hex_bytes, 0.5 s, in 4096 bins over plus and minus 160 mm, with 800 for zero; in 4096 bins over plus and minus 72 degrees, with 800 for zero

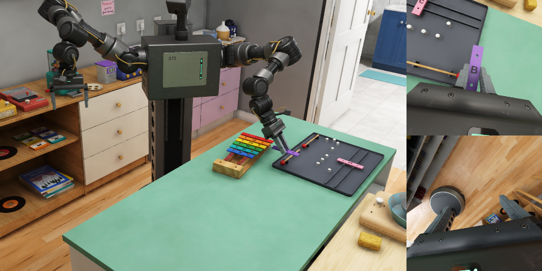R -493 662 1569, 0 100 0, -95 0 -30, 110. L 373 804 1543, 51 79 -34, -55 0 -84, 24. Base. Camera 1688, 2 44 90, 100 -5 0

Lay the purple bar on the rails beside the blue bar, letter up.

8008008008008008000003CAA0E4BA82980B7CAFFF800800800
